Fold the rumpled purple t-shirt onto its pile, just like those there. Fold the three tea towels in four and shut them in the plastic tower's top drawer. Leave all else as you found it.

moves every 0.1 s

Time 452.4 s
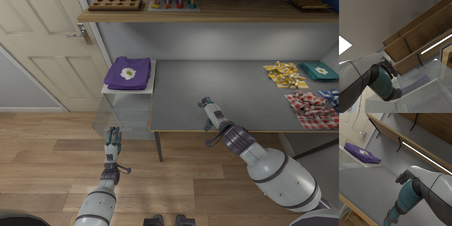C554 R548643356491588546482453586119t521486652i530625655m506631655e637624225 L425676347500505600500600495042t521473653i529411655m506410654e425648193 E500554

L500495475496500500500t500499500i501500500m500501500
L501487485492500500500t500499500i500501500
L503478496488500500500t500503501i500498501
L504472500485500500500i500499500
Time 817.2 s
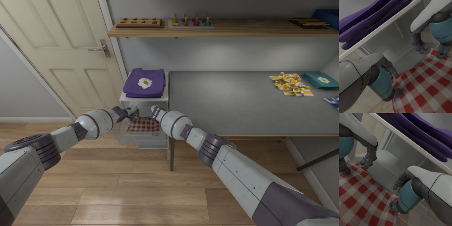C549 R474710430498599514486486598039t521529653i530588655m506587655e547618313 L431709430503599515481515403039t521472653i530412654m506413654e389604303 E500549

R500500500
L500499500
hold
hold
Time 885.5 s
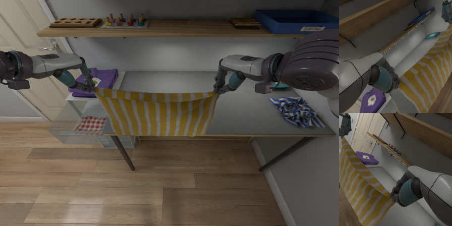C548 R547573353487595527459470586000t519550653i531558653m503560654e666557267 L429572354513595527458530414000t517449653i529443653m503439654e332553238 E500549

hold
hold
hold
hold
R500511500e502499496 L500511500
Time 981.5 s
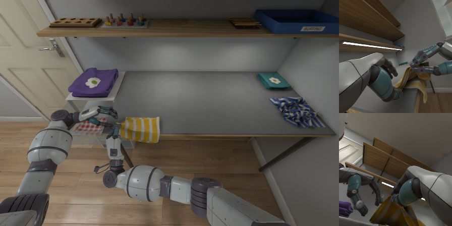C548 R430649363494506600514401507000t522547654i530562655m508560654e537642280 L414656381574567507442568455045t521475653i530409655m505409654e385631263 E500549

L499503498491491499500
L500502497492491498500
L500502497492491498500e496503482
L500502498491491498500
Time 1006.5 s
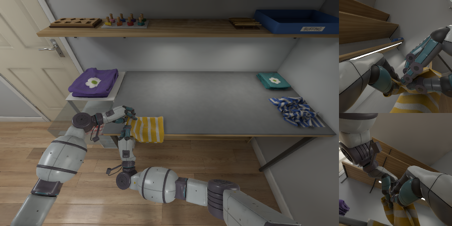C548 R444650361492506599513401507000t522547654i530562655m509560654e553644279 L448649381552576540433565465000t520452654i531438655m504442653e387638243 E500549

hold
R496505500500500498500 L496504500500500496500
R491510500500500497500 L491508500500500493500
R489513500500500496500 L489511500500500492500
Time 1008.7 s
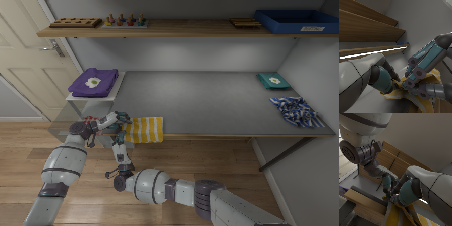C548 R433663362493506600500400506000t522547654i530562655m509560654e541644279 L438660382564566540444575464000t520452653i530437655m504441653e394642243 E500549

L500499501t502504499i499489500m502485501
L500498500t502509500i500484501m501484502
L498498500t502511501i499487500m502485502
L493500499t500507501i500495500m501494501
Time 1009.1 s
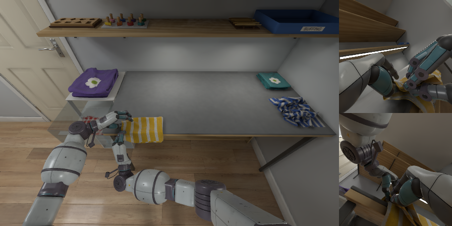C548 R433663361493507600500400507000t522547654i530562655m509560654e541644279 L437659382564566540444575464018t522460653i530422655m506422655e394642243 E500549

L488500498t500502500i500501499m500499500
L484500497
L482500497m500501500
L481501497i500501500m500501500e490495498
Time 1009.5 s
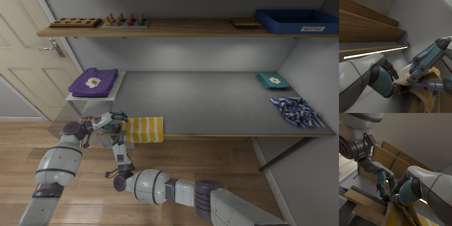C548 R433663361493507600500400507000t522547654i530562655m509560654e541644279 L430659381564566540445575464017t522460653i530423654m506423655e392640243 E500549

L481500497
L479498495
L477496493
L474491491
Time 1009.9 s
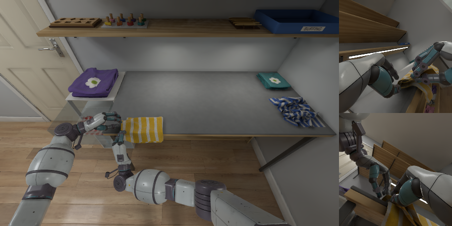C548 R433663361493507600500400507000t522547654i530562655m509560654e541644279 L421658378564566540444575464016t522460653i530424655m506424655e388638241 E500549

L474488490
L483491493
L494497497
L500500500
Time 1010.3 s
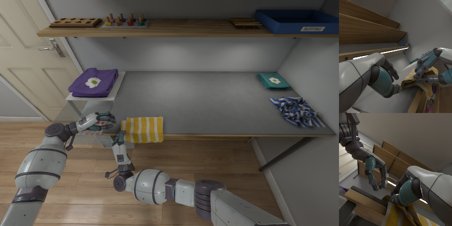C548 R433663361493507600500400507000t522547654i530562655m509560654e541644279 L415655376564566540444575464016t522460653i530424655m506424655e384636239 E500549

hold
hold
hold
R500498500500501499500
R500496501500502499500
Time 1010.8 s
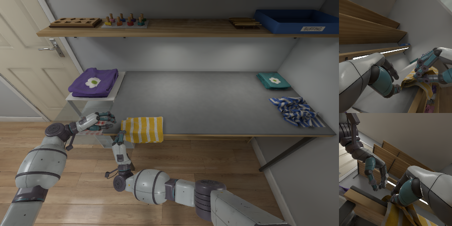C548 R433663361494507600499400507000t522547654i530562655m509560654e541644279 L415655376564566540444575464016t522461653i530424655m506424655e384636239 E500549

R500495501499502500500
R500494501500502500500
R500494500500503500500
R500495501500503500500
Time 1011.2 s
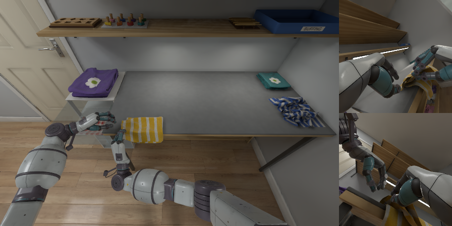C548 R434660362498507600500400507000t522547654i530562655m509560654e540644278 L415655376564566540444575464016t522460653i530424655m506424655e384636239 E500549

R500497502500504500500
R500499504500506500500
R499499505500507500500
R500500505500507500500
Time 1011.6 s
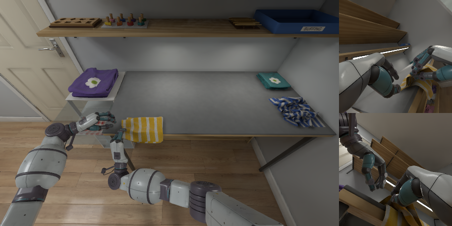C548 R434660364506507600500400507000t522547654i530562655m509560654e536643277 L415655376564566540444575464016t522460653i530424655m506424655e384636239 E500549

R500500505500506500500
R500500504500506500500
R500500503
hold
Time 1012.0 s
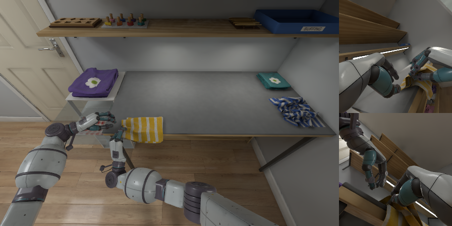C548 R434660365512507599501400507000t522547654i530562655m509560654e530643277 L415655376564566540444575464016t522460653i530424655m506424655e384636239 E500549

hold
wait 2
R500503498500496500500t505540481i498473487
R499506495500492500500t503529487i499483492m498496496
R500508494500491500500t501508495i499502498m499509499
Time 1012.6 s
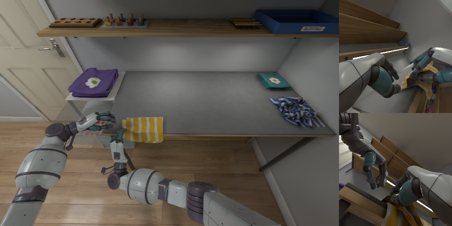C548 R434661363505507600500400507000t523547654i535562655m507561653e533643277 L415655376564566540444575464016t522461653i530424655m506424655e384636239 E500549

R500508494500491500500t499492499i499515500m498515500
R499506496500493500500t499488500i496517500m499518502
R497502498500495500500t500485502i497515500m499514502
R494500499500497500500t500494501i498506500m499506501
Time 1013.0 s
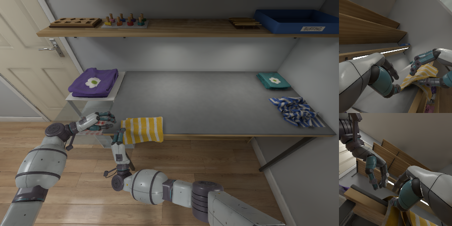C548 R433663362496507600500400507022t521538653i530580654m506580654e538644278 L415655376564566540444575464016t522460653i530424655m506424655e384636239 E500549

R489501499i499500500m500501500
R485501498t501498501m500499500
R484501497m500499500
R483501494t501499500m500499500
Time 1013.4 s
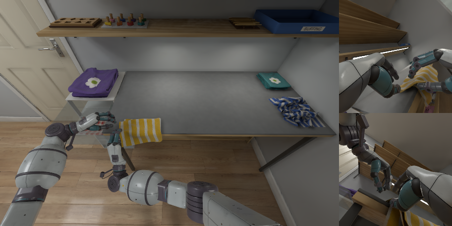C548 R427664361496507600500400507024t521535654i530579655m506580654e533643277 L415655376564566540444575464016t522460653i530424655m506424655e384636239 E500549

R484501491t500501500
R488502482
R493504472
R501508464500498500500
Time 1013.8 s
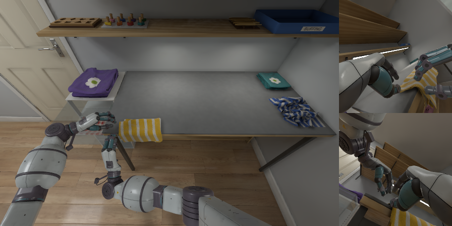C549 R422665351495507600500400507022t521536654i530579655m506579654e529644273 L415655376564566540444575464016t522460653i530424655m506424655e384636239 E500549

R508509464500497500500e518509489
R508507477
R503502492
hold
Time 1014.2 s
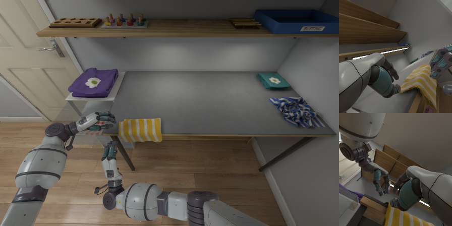C548 R424667343493507599499400507022t521536654i530579655m506579654e533646270 L415655376564566540444575464016t522460653i530424655m506424655e384636239 E500549

hold
hold
hold
hold
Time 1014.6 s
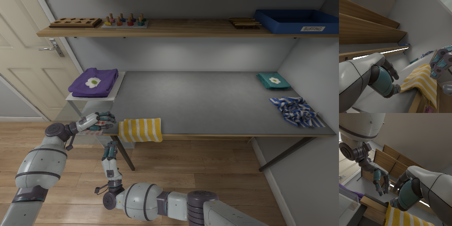C548 R424667344493507600499400507022t521536654i530579655m506579654e533646270 L415655376564566540444575464016t522460653i530424655m506424655e384636239 E500549

hold
hold
hold
hold
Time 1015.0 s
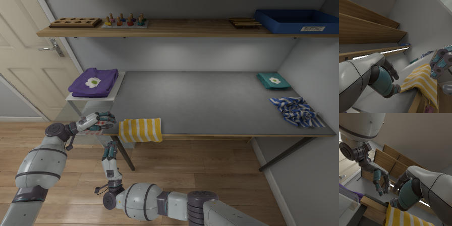C548 R424667344493507600499400507022t521536654i530579655m506579654e533646270 L415655376564566540444575464016t522460653i530424655m506424655e384636239 E500549

hold
hold
hold
hold
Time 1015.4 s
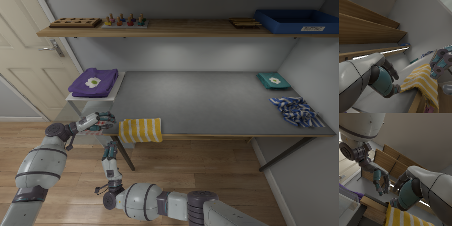C548 R424667344493507600499400507022t521536654i530579655m506579654e533646270 L415655376564566540444575464016t522460653i530424655m506424655e384636239 E500549

Le493495499
Le483489498
Le478485497
Le478484498
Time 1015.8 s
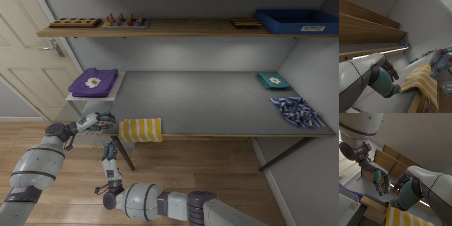C548 R424667343493507599499400507022t521536654i530579655m506579654e534646270 L415655376564566540444575464016t522461653i530424655m506424655e378632238 E500549

Le479483499
R501500500i500501500m500501500 Lt500502500i500498500m500498500e482485499
R508502496500499500500t500496499i500504500m500504500 L495497496501498498500t500505500i500494500m500495500
R517503492500498500500t500492499i500508500m500508500 L491493492502496497500t500508500i500491500m500491500
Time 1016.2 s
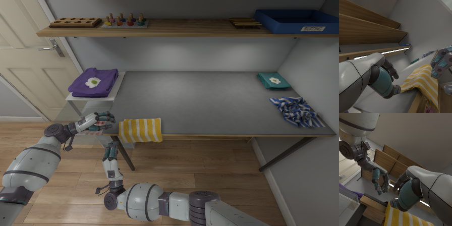C549 R427668342492507599499400507027t521535653i530582655m506582654e535647269 L414654374564565541446576464023t521464653i530420655m506420655e372627237 E500549

R522504490500498500500t500490500i500510500m500510500 L489491489503496497500t500510500i500490500m500490500
R522503490500498500500t500489500i500511500m500511500 L489491489503496496500t500511500i500489500m500489500
R522504491501498500500t500489500i500511500m500511500 L489493489503495496500t500511500i500489500m500489500
R523504492t500489500i500511500m500511500 L489494488503495496500t500512500i500489500m500489500
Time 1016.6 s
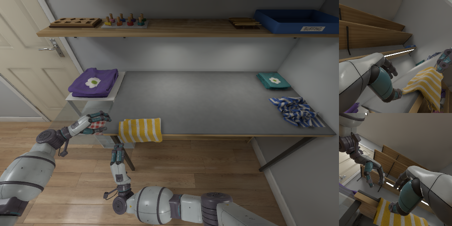C548 R436669339489507599499400507054t521521653i530596655m506596654e547649269 L409650370564560548453580464051t521477653i530406655m506406655e373629229 E500549

R524504494501498500500t500488500i500511500m500510500 L492495485505493495500t500512500i500489500m500489500
R525503495500498500500t500488500i500511500m500510500 L495498482506490494500t500512500i500489500m500489500
R526503497500498500500t500489500i500511500m500511500 L497501479507489493500t500511500i500490500m500490500
R526503497t500489500i500510500m500511500 L498501478508488493500t500511500i500490500m500490500
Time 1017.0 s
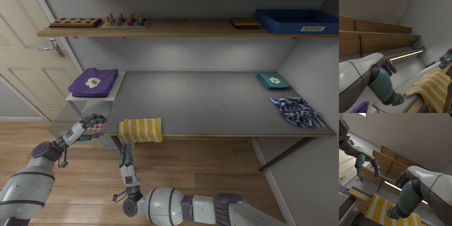C548 R447671337486507599498400507083t521507653i530610655m506610655e559649268 L407649363561549562465587466079t521492653i530392655m506392655e381635216 E500549

R526503498501498500500t500491500i500508500m500509500 L498503478508488493500t500511500i500490500m500489500
R526503499m500505500e526496503 L499503478508488493500t500509500i500491500m500491500
R527503500500498500500e526495504 L501504478508488493500
R527503500e526495502 L504506479508488493500
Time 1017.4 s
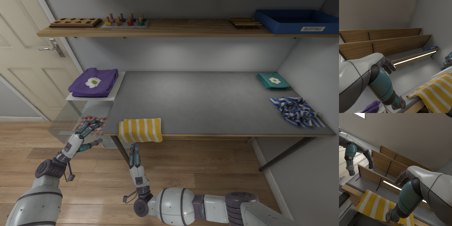C548 R458672336483508598498400507096t521499653i530616655m506616655e571648269 L406650354553536577480593471100t521502653i530382655m506382655e399643202 E500549

R528503501500498501500 L510511481509489493500
R529502502 L516515483510489494500e558517486
R530502503501499500500 L521519485510489495500e555513488
R529502504501498500500 L524520485510489495500e558511492
